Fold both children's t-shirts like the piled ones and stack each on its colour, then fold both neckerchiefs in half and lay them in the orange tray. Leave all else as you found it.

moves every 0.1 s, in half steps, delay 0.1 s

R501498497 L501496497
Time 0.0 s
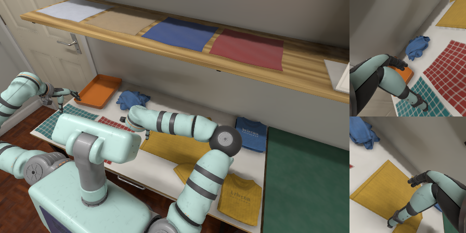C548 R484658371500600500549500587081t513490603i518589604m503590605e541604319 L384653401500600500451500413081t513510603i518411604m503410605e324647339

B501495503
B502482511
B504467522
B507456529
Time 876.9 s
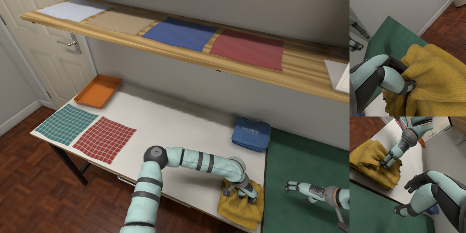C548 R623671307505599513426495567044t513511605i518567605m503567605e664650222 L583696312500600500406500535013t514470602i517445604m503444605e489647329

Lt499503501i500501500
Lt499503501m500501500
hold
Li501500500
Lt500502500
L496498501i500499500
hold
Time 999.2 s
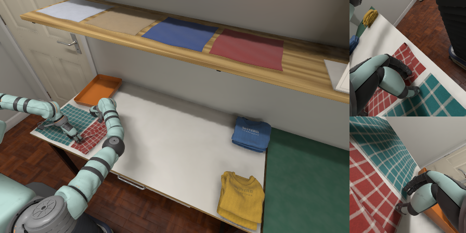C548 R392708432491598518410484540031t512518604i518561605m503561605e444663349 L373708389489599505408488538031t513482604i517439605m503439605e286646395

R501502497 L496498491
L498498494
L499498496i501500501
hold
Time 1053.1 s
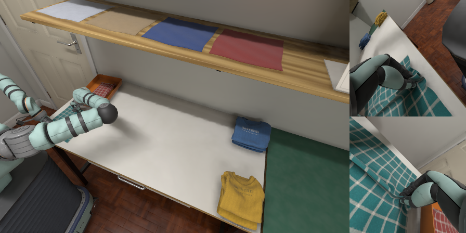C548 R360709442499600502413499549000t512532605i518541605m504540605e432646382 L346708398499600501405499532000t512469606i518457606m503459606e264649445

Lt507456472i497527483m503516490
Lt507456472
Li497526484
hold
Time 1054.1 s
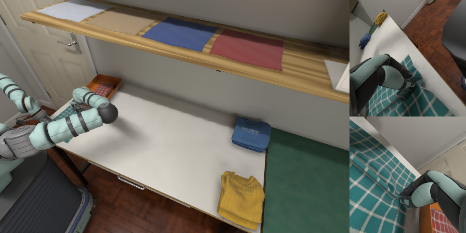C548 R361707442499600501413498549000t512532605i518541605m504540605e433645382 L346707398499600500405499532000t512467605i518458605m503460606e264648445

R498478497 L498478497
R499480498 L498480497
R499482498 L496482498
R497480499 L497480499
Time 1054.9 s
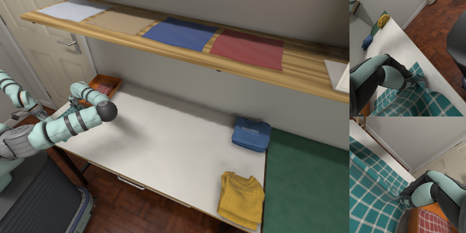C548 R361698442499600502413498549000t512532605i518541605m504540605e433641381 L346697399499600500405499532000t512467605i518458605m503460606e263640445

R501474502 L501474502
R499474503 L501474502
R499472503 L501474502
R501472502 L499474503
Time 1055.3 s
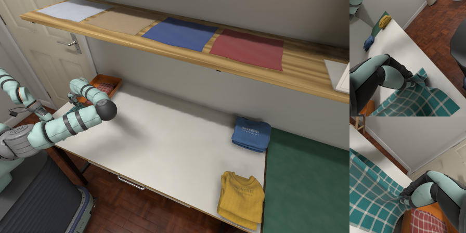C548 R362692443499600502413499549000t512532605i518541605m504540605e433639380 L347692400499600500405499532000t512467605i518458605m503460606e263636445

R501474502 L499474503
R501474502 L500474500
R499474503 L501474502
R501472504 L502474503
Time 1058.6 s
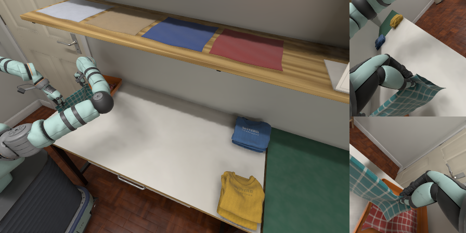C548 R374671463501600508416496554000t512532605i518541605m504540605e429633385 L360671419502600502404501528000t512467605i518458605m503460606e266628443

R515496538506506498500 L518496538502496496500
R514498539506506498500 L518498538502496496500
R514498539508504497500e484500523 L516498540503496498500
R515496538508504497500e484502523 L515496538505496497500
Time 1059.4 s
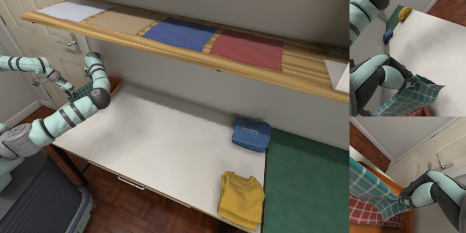C548 R382671482504599517420493560000t512532605i518541605m504540605e423635393 L368671438506600506403504523000t512467605i518458605m503461606e271633443

R515496538508506497500 L517496537503496498500
R515496538506506498500 L517496537505498497500
R514496539506506498500 L515496538504496495500
R514496539508504497500 L515496538502496496500
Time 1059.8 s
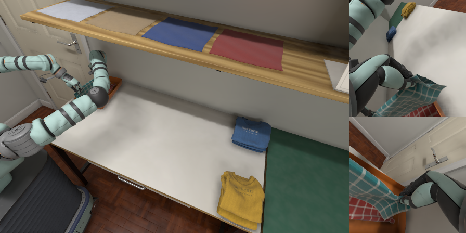C548 R386671490505598520423491563000t512532605i518541605m504540605e420637397 L372671446507599508402506521000t512467605i518458605m503461606e274635442

R512496537508504497500 L516496540502496496500
R514496536507506496500m501486491 L518496538502496496500
R515496538507506496500 L515496538504496495500
R514496539506506498500 L515498538
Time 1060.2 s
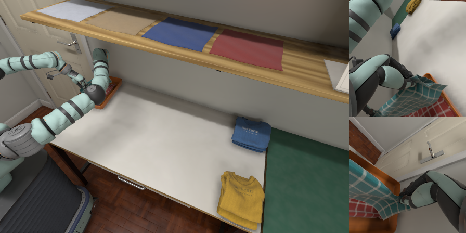C548 R389671499508597524425490565000t512533605i518541605m504540605e415638402 L377671455509599509402508519000t512467605i518458605m503461606e279637441

R514496539506506498500 L518496538503496498500
R515496538508506497500 L517496537504496495500
R513498535508506497500 L515498533504496495500
R509504518 L512504518
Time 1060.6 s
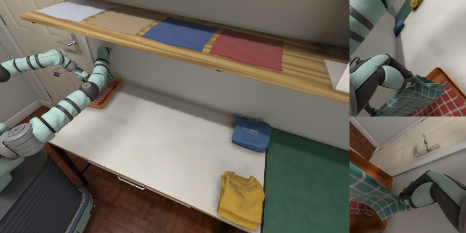C548 R393671509510595528427487568000t512533605i518541605m504539605e406640409 L381671464512599511402510517000t512467605i518458605m503461606e285639438

R507508500 L508508502
R506510491 L507510493
R508512490 L507512493
R506514491 L506514494
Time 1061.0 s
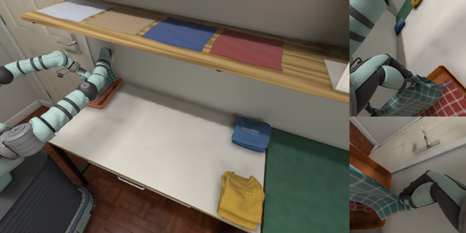C548 R396674510511595529428487568000t512533605i518541605m504539605e403641411 L384674466512599512402510516000t512467605i518458605m503461606e290640436

R505512492 L506514494
R506512494 L506512494
R507512493 L506512494
R506512491 L506512494
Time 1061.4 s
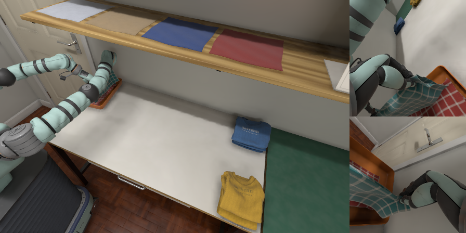C548 R398678510511595529428487568000t512533605i518541605m504539605e404644410 L386678465512599512402510516000t512467605i518458605m503461606e292643435

R506510491 L506510494
R503506493 L502504496
hold
hold
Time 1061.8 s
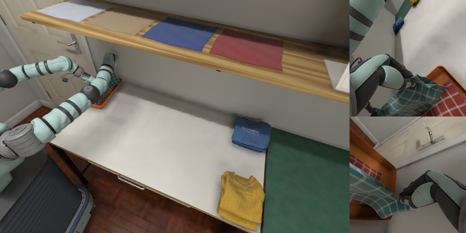C548 R400680509511595529428487568000t512533605i518541605m504539605e405645410 L388680465512599512402510516000t512467605i518458605m503461606e294644434

hold
hold
R496496493
R495494492 L494496494
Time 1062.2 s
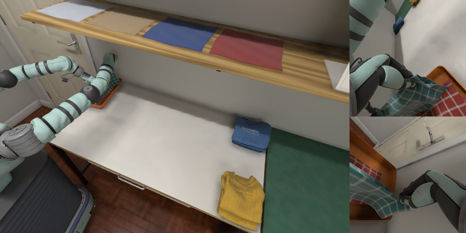C548 R399680509511595529428487568000t512533605i518541605m504539605e405645410 L387680465512599512402510516000t512467605i518458605m503461606e294644434

R496494491
hold
hold
hold
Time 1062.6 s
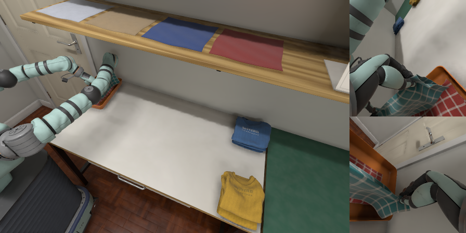C548 R399680509511595529428487568000t512533605i518541605m504539605e406645409 L387680464512599512402510516000t512467605i518458605m503461606e293644434

hold
R495502496 L495502496
R495508496 L497508495
R498512497 L496510498e505504497
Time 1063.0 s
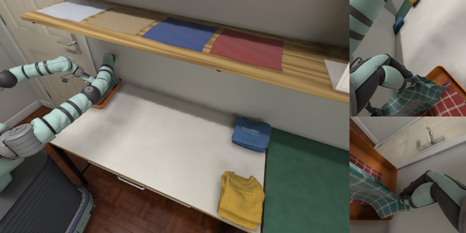C548 R399681509511595529428487568000t512533605i518541605m504539605e406645409 L387681464512599512402510516000t512467605i518458605m503461606e293644434

R496510498 L494510499
R487508499 L487510499
R480508499 L478510500
R476508499e488502508 L475508502
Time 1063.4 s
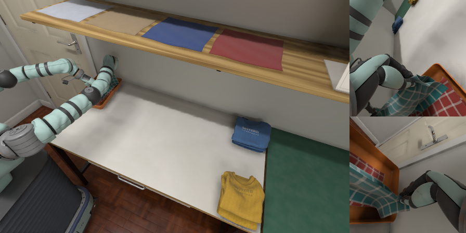C548 R398684510511595529428487568000t512533605i518541605m504539605e405647410 L386684465512599512402510516000t512467605i518458605m503461606e292645435

R477508501 L476508504
R478508500 L478510503
R477510501 L478510503
R477510501 L478510500
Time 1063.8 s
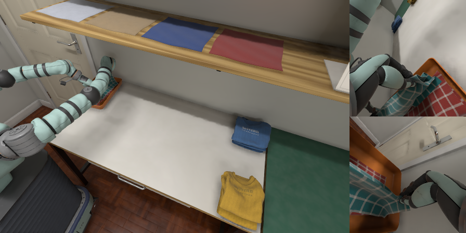C548 R394687511511595529428487568000t512533605i518541605m504539605e404647410 L381687466512599512402510516000t512467605i518458605m503461606e287647438

R478512500 L478512503
R480514499 L478514503
R480514499 L479514501
R479514501 L481514500
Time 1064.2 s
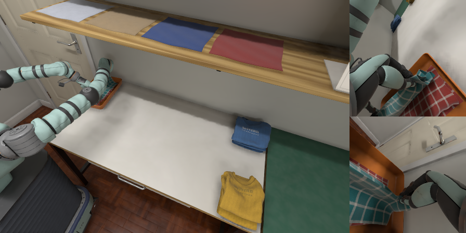C548 R390690512511595529428487568000t512533605i518541605m504539605e402649411 L377690467512599512402510516000t512467605i518458605m503461606e282649440

R481512500 L482512502
R488506496 L487506502
hold
hold
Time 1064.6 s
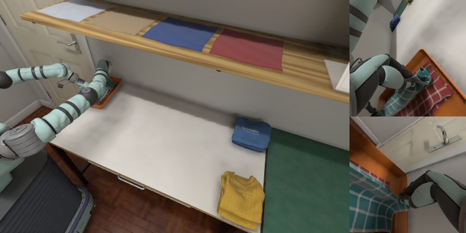C548 R387693513511595529428487568000t512533605i518541605m504539605e401651412 L374693468512599512402510516000t512467605i518458605m503461606e279652441

hold
hold
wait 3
L499496498
hold
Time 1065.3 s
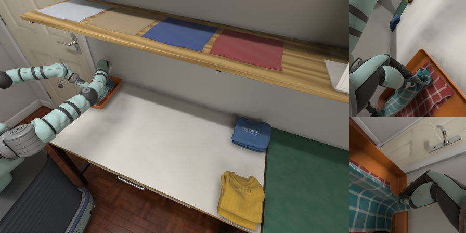C548 R387693513511595529428487568000t512533605i518541605m504539605e401651412 L375693468512599512402510516000t512467605i518458605m503461606e279652441

hold
hold
R503488493 L504488495499500498500
R511480491 L512478492498500497500
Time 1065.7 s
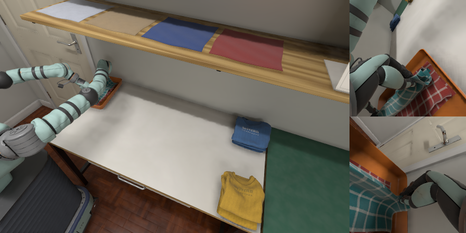C548 R387693513511595529428487568000t512533605i518541605m504539605e401651412 L375693468512599512402510516000t512467605i518458605m503461606e279652441

R515478490 L516476492498500494500
R517478489 L514476493498500494500
R515478490 L514476493498502494500
R512478490 L514476493498502494500
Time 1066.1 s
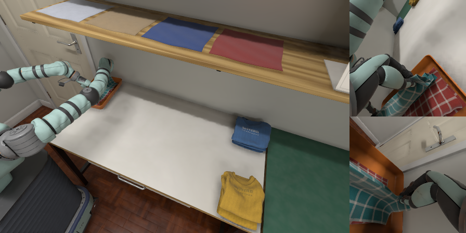C548 R391689512511595529428487568000t512533605i518541605m504539605e403649411 L379688467516598510402514516000t512467605i518458605m503461606e282651440

R514478488 L513476491
R515476490 L515476490
R515474490 L516476492
R515474490 L514476493
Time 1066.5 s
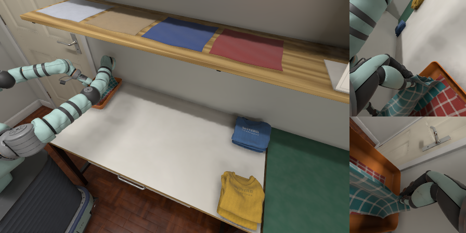C548 R395685510511595529428487568000t512533605i518541605m504539605e405647410 L383684466518598509403516517000t512467605i518458605m503461606e286649438

R515476490 L513478491
R515476490 L513476491
R515476490 L516476492
R512478490 L514478493
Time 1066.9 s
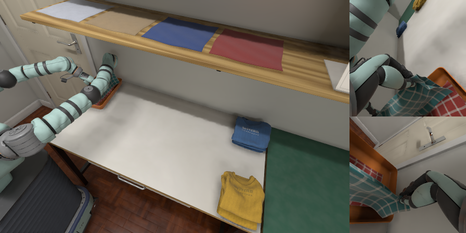C548 R399680509511595529428487568000t512533605i518541605m504539605e406645409 L387679465518598509403516517000t512467605i518458605m503461606e290646436

R506486491 L506484494
L498492497
hold
hold
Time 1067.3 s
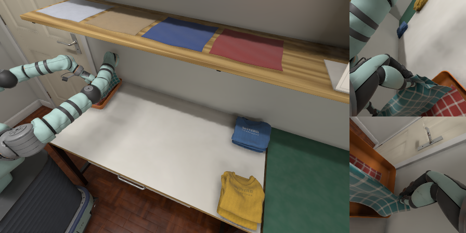C548 R401678509511595529428487568000t512533605i518541605m504539605e406644409 L389677464518598509403516517000t512467605i518458605m503461606e294644434

hold
hold
hold
hold
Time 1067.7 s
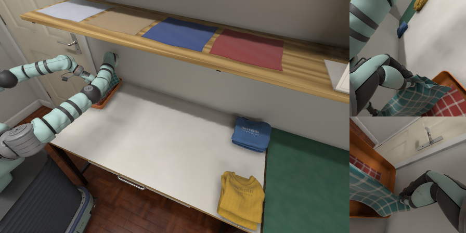C548 R401678509511595529428487568000t512533605i518541605m504539605e406644409 L389677464518598509403516517000t512467605i518458605m503461606e294644434

L495498496
hold
L495496496
hold
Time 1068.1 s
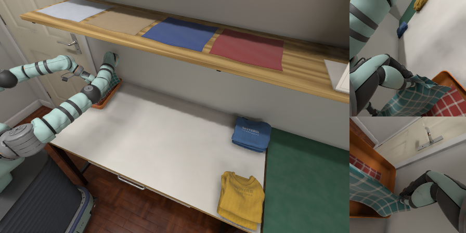C548 R401678509511595529428487568000t512533605i518541605m504539605e406644409 L389677464518598509403516517000t512467605i518458605m503461606e293644434

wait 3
R495504496 L495502496
R492512495 L493510497
R491514497 L492512498e498506501
R491514497 L489512498e495504503
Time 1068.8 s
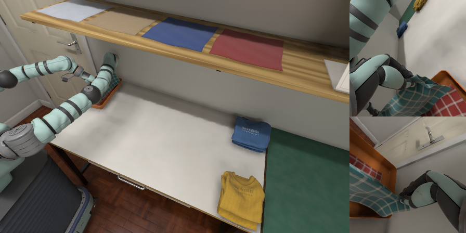C548 R400680509511595529428487568000t512533605i518541605m504539605e406645409 L389679464518598509403516517000t512467605i518458605m503461606e293645434

R483512499 L481508500
R475510502 L475506502
R472508501 L469506504
R472508501 L469508504
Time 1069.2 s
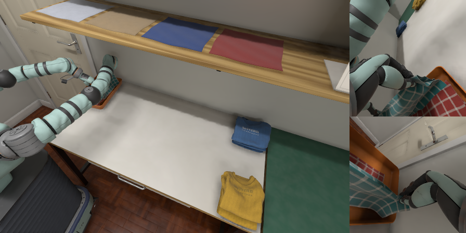C548 R398684510511595529428487568000t512533605i518541605m504539605e405647410 L386682465518598509403516517000t512467605i518458605m503461606e289646437

R477510501 L476506504
R480510499 L481506500
R482508498 L483508499
R483508499e484502508 L482508502
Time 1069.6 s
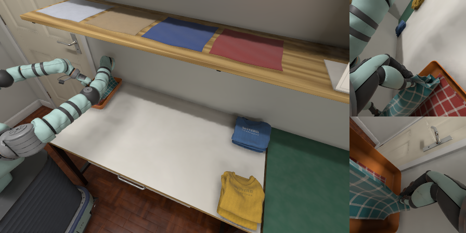C548 R392687511511595529428487568000t512533605i518541605m504539605e403648411 L380684466518598509403517517000t512467605i518458605m503461606e282648440

R483508499e482502509 L482508502
R481508500 L481508500
R480510499 L479510501
R480512499 L479514501
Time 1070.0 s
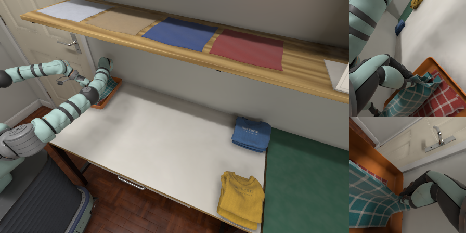C548 R389689512511595529428487568000t512533605i518541605m504539605e402649412 L377687467518598509403516517000t512467605i518458605m503461606e280650441

R481512500 L479516501
R481514500 L479516501
R480514499 L479514501
R483512499 L482514502
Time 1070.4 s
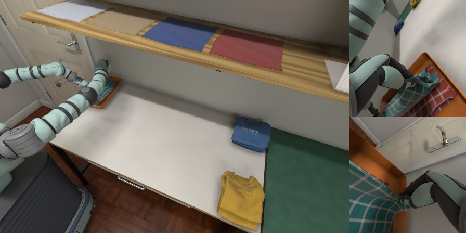C548 R386693513511595529428487568000t512533605i518541605m504539605e400650413 L374691468518598509403517517000t512467605i518458605m503461606e276652442

L488506500
R494498494
hold
hold
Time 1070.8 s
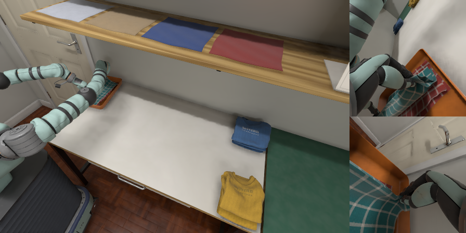C548 R384695514511595529428487568000t512533605i518541605m504539605e398652413 L371693469518598509403517517000t512467605i518458605m503461606e273654443

hold
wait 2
L499496498
hold
hold
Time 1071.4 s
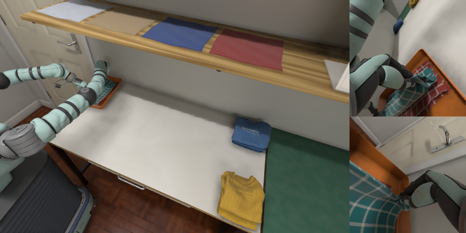C548 R384695514511595529428487568000t512533605i518541605m504539605e398652413 L371693469518598509403516517000t512467605i518458605m503461606e274654443

hold
R492502495 L492506498
R486510497 L486514500
R483512499 L482516502
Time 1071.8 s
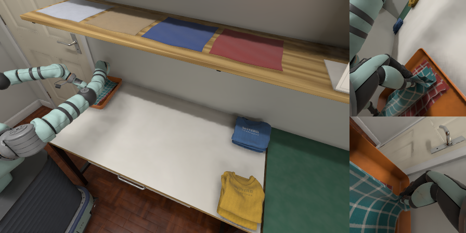C548 R383696514511595529428487568000t512533605i518541605m504539605e398652413 L371695469518598509403516517000t512467605i518458605m503461606e273655443

R483512499 L481514500
R483512499 L483514499
R484510498 L484514501
R488508496 L486512500
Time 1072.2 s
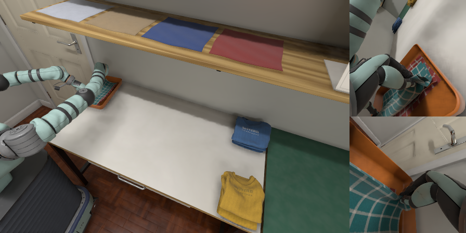C548 R380700515511595529428487568000t512533605i518541605m504539605e395654415 L367699470518598509403517517000t512467605i518458605m503461606e270657443

R490506495 L487510499
R490504495 L490508499
R491504497 L490508499
R491504497 L490508499
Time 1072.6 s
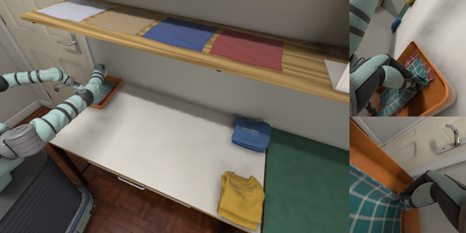C548 R378702515511595529428487568000t512533605i518541605m504539605e393655415 L365702470518598509403516517000t512467605i518458605m503461606e268659443

R490504495 L490508499
R490504495 L490508499e497502499
R492504495 L490506499
R494500494 L494502499
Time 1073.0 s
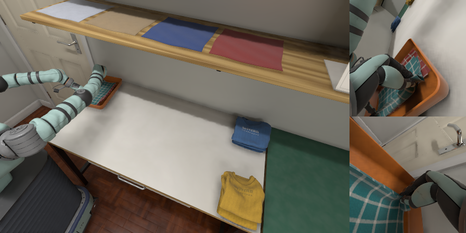C548 R376704516511595529428487568000t512533605i518541605m504539605e391656416 L363704471518598509403517517000t512467605i518458605m503461606e266660443

L498500497
hold
hold
R496498493t507539475i496473483 L496498498t507458473
R494498494t505529484i497482490m501494495 L492500498t505469483i498517490m501507494
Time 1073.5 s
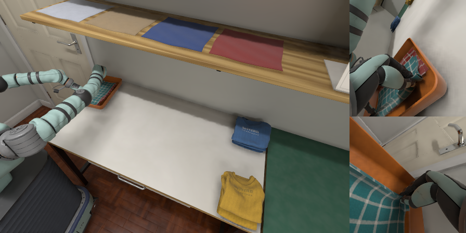C548 R376704516511595529428487568000t512533605i518541605m504539605e390656416 L363705471518598509403516517000t512467605i518458605m503461606e266660443

R494498494t502508496i499501498m500507499 L492500498t502492495i499498499m500493498
R492498495t501491499i500514500m499512499 L493500500t501509499i500485501m500486500
R491498494t500487500i499517500m499515500 L493500500t501513500i500485500m499485500
Rt500485501i499514500m499513501 L492498498t501515500i500487499m499488500
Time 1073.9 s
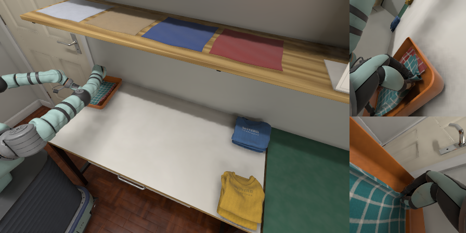C548 R375705517511595529428487568000t513533603i518546605m504546604e388657417 L362706471518598509403517517000t512466604i518453605m504453605e265661443

R495496492t500493501i500505500m499507501 L492496498t500507500i500496499m500494500
R493496493t500498500 L493496500m500499500
Rt500501500
Ri500499500
